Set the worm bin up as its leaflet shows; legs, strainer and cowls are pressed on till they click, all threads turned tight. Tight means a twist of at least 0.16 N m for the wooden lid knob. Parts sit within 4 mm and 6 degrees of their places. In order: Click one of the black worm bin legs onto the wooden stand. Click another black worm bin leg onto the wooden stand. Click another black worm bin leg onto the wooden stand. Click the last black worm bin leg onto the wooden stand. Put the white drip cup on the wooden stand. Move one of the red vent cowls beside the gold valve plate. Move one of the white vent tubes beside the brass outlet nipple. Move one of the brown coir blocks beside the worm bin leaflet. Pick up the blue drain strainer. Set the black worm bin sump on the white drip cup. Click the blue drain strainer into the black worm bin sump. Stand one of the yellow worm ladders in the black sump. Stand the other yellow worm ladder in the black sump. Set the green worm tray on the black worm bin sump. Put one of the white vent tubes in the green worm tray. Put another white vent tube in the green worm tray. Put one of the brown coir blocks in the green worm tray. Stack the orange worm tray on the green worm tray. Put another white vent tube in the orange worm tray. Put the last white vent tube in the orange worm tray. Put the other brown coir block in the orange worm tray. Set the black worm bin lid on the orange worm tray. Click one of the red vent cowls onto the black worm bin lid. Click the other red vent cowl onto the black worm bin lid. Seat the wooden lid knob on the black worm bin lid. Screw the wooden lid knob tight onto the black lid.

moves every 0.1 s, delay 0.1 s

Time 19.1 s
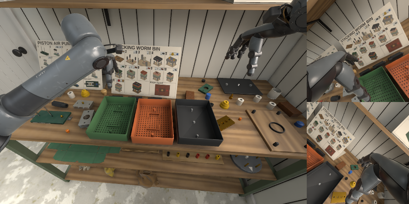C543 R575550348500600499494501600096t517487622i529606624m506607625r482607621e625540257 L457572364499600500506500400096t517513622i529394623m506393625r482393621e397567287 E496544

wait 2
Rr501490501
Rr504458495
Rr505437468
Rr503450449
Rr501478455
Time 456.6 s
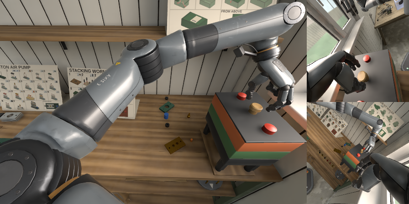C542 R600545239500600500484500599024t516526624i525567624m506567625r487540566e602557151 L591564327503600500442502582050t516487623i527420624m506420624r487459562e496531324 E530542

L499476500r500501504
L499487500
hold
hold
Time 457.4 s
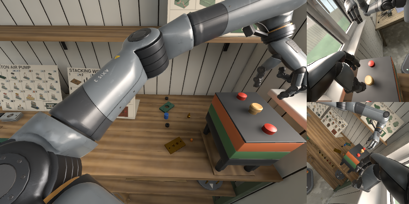C541 R600545239500600500484500599024t516526624i525567624m506567625r487540566e602557151 L591556327503600500442502582051t516487624i527420624m506420624r487460566e497528322 E530542

hold
hold
hold
hold
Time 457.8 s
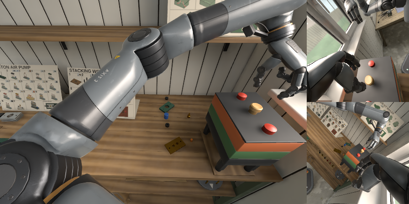C542 R600545239500600500484500599024t516526624i525567624m506567625r487540566e602557151 L591556327503600500442502582051t516487624i527420624m506420624r487460566e497528322 E530542

hold
hold
hold
hold
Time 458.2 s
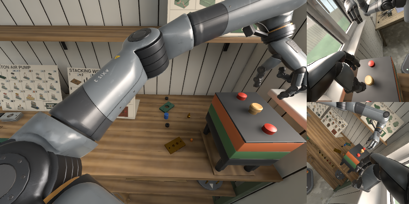C542 R600545239500600500484500599024t516526624i525567624m506567625r487540566e602557151 L591556327503600500442502582051t516487624i527420624m506420624r487460566e497528322 E530542

done
